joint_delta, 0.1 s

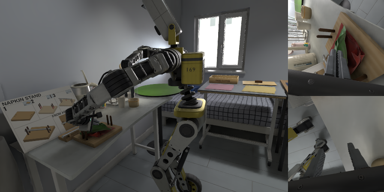R joints 99 10 -103 105 -85 77 19, 348 26 934, 0 0 -100, 96 -27 0, 50. L joints 64 77 -95 83 153 -61 -19, 402 327 861, 14 -82 -56, -9 55 -83, 3. Torso joints 411. Base. Camera -188 1001 1240, 39 -88 -28, -92 -38 -7

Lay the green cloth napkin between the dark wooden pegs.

R500500500501500500501500 L474472500478512516476497 B500500500
